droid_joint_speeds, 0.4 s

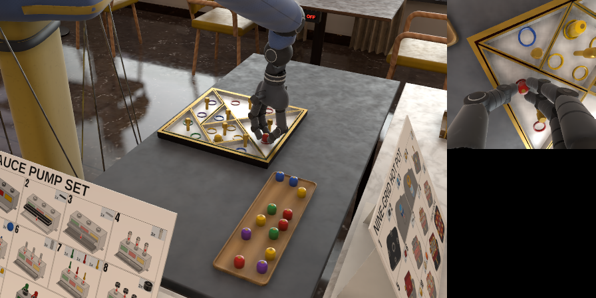R joints 84 47 -114 103 -62 -8 13, 679 -299 39, -4 4 -100, -66 75 5, 12, tips 0 -18 177, 15 17 178, -15 17 178. Torso joints 833. Base. Camera 590 -1496 737, -3 85 -53, 100 5 2

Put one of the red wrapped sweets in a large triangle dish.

[0.00, 0.00, 0.00, -0.01, 0.00, 0.00, -0.01, 0.90, 0.000, -0.019, 0.004, 0.000, 0.016, 0.003, 0.000, 0.016, 0.003, 0.000, 0.000, 0.000, 0.000]
